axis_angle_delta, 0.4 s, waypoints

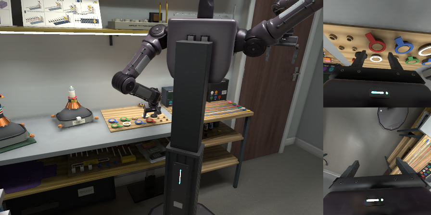R 286 -362 505, 0 0 -100, 19 98 0, 110. L 273 370 55, 35 36 -87, -72 70 0, 66. Base. Camera -1006 -219 661, 87 34 -36, 38 -93 3

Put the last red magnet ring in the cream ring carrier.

right position: 0.0 0.0 0.0
left position: 0.0 -0.1 -1.7; rotation: 0.05 0.16 -0.99 0.5
base: 0.0 0.0 0.0
